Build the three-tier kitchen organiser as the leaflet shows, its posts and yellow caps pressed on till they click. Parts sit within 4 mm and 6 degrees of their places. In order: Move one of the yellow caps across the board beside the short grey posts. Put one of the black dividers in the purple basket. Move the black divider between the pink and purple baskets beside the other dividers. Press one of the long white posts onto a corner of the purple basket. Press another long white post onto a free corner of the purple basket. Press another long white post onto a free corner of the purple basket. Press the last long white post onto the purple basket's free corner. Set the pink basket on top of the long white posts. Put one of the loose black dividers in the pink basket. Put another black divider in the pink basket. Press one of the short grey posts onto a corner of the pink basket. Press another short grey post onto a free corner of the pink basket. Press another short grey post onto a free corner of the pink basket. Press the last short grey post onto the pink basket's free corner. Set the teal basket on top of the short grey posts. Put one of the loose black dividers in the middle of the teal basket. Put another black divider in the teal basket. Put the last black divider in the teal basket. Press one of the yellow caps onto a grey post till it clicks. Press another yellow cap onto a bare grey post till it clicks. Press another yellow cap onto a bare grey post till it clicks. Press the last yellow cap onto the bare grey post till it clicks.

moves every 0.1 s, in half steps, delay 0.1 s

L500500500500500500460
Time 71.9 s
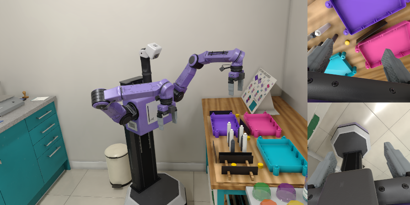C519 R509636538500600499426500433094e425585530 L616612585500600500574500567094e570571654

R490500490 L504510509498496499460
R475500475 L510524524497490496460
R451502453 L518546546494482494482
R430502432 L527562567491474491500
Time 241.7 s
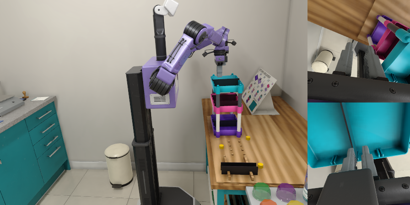C519 R595586599501600500485500401015e547514529 L619584664500600499508499400025e558560712

R477512353
R476520351501500503500
R475520352
R475520352e448512381
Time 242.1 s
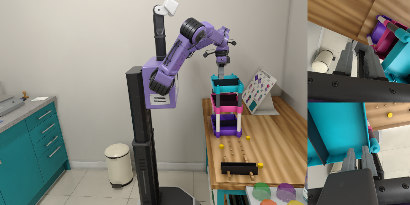C519 R592587578501600500485500401015e542512514 L619583663500600499508499400025e558560712

R474520351e445520384
R475522350e441530386
R475522350e435538390
R475520352e433550393
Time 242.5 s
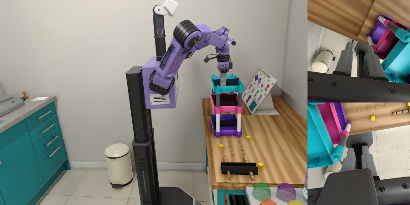C519 R588590552500600501485501401015e530516490 L619584663500600499508499400025e558560712

R474520354e435574385
R475520352e439600381
R475522352e438620384
R476522351e436636395
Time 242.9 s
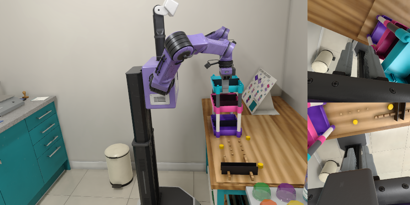C519 R584593531500600501485501401015e522525475 L619584663500600499508499400025e558561712

R476524351e433640414
R475530352e432644432
R476542355497502501500e433634452
R478560365e436628467
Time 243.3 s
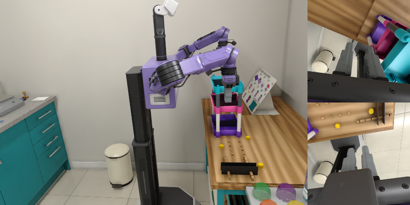C519 R580597504500600501485501401015e508554458 L619583663500600499508499400025e558561712

R481582380
R484606403
R487626427
R492640452
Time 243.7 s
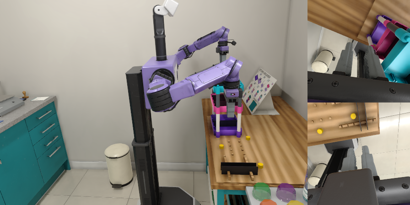C519 R577610485500600501484501401015e499572455 L619583663500600499508499400025e558560712

R495648475
R497650489
R497652496
R498650499
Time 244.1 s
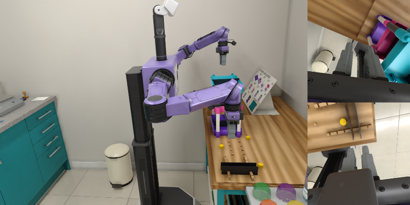C519 R577633481500600500484500401015e497577456 L619583663500600499508499400025e558560712

R498646499
R499628497
R499602497
R500568500
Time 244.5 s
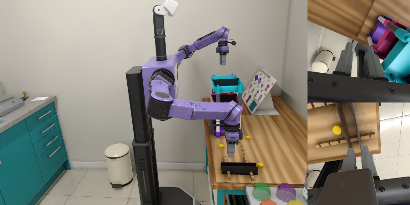C519 R576656481499600500484500401015e503570455 L619583663500600499508499400025e558560712

R500536500
R500514500
hold
hold
